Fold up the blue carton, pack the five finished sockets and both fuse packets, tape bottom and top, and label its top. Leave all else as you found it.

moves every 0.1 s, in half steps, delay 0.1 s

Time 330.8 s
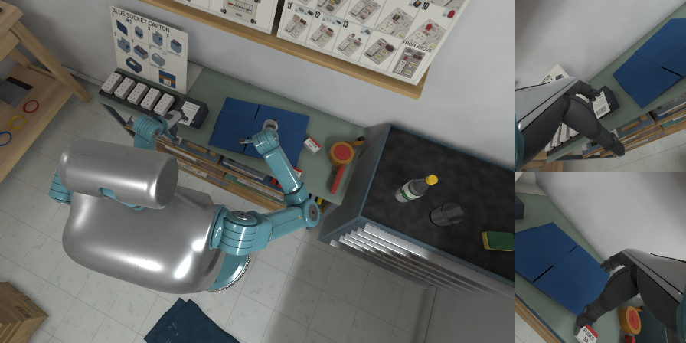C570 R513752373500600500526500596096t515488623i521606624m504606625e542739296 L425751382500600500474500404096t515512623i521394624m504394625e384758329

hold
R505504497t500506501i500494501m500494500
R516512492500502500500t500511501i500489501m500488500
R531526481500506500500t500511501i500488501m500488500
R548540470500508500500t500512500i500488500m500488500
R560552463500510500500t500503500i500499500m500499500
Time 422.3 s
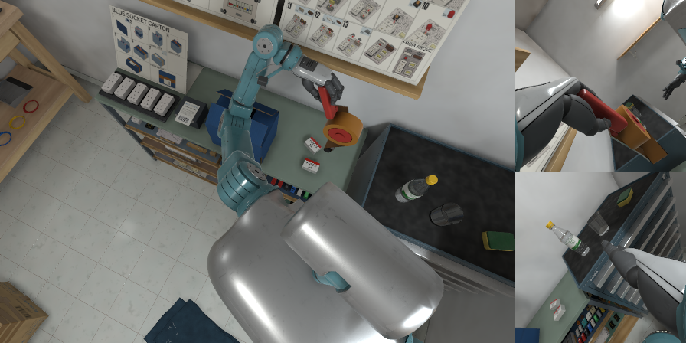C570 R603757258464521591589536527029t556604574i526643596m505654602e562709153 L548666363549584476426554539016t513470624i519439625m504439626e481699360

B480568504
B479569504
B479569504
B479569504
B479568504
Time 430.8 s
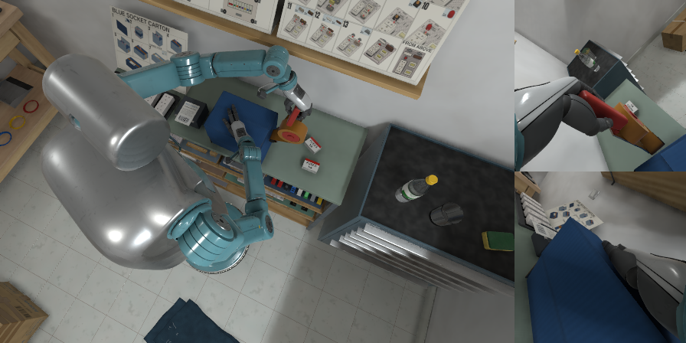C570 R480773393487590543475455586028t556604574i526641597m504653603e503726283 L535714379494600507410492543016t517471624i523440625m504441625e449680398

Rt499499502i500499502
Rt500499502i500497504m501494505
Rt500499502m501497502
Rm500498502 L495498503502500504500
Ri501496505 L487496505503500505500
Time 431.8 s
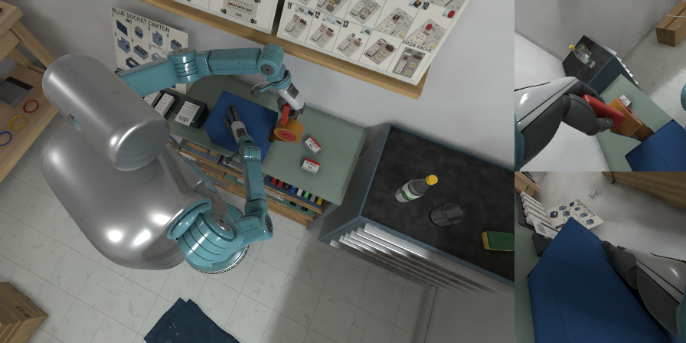C570 R480773393488590542475456586029t556604574i527644597m505654601e502726283 L528713380488599511411485543016t517471625i523440625m503441625e446680401

Rm500493508 L469498510505500513500
L479500507t501474490i497523490m501512494
Rm500493508
hold
hold
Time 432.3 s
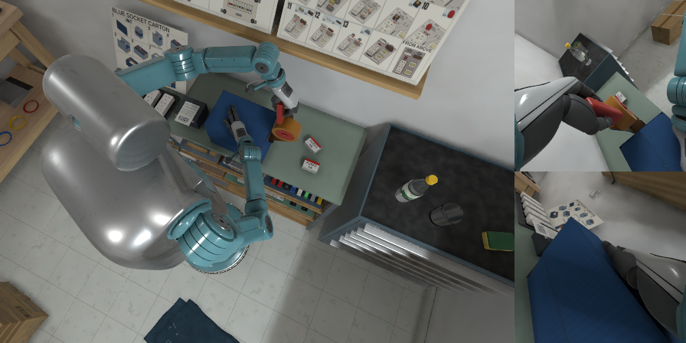C570 R480773393488590542475456586029t556604574i527643597m505654602e502726283 L523713381486598512412481543017t517468624i519436626m503437626e443680404

L491494505t501476491i501525490m501514494
Rm499493507 L486486508502498504500
L478476510500498500500
L474470511497498499500
L472464511497500499500
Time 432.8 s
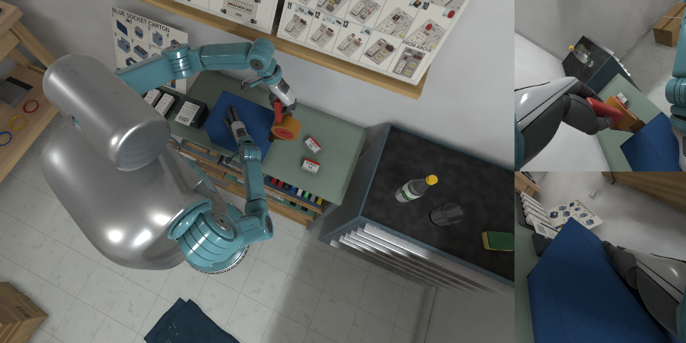C570 R480773393488590542475456586029t555604574i527643597m505653602e502726283 L521709382489599511411486543017t517468624i520436626m503437626e441681406

Ri501497504 L470464512499500498500t500476491m502514494
L462468518496498493500
L450474525493498488500
L436480532491500482500
Ri501497503 L427488537489500479500
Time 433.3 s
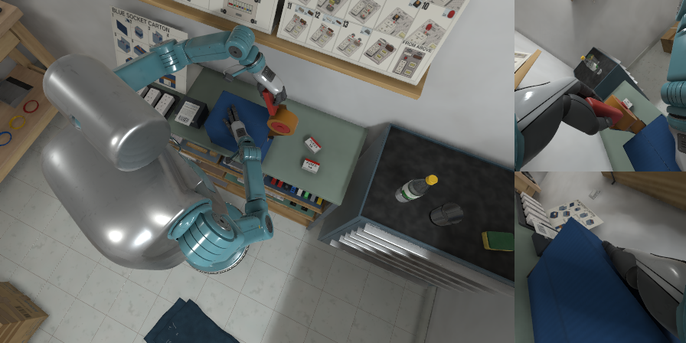C570 R480773393488590542475456586029t555604574i527644597m505653602e503726283 L512701385504600504410501544017t517469624i520436626m504437626e430683413

L420498541488498482500
Ri501498502 L420506541489498483500
Ri501497503 L428506534493500490500t499476491
L436510529497500499500e427500512
Rt500499501 L449512527499500503500e441494509
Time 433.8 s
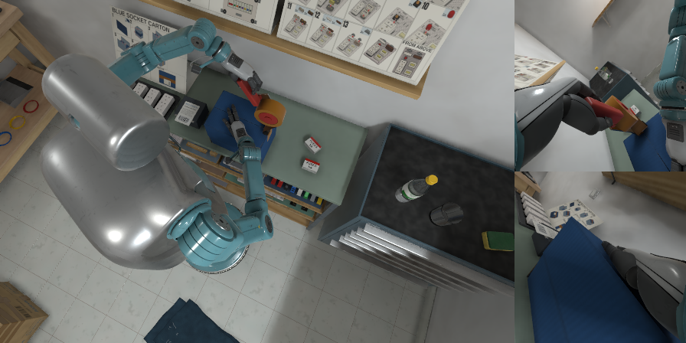C570 R480773393488590542475456586030t555604575i527644596m504654601e503726283 L494700394524597494413524542017t517469624i520437626m504438625e403693419

L455512526e448494505
Ri500496504m499493508 L463512520500502504500e461496503
Rt501499501 L474512514e472494503
Rt500499501 L487512509500500504500e487498500
hold
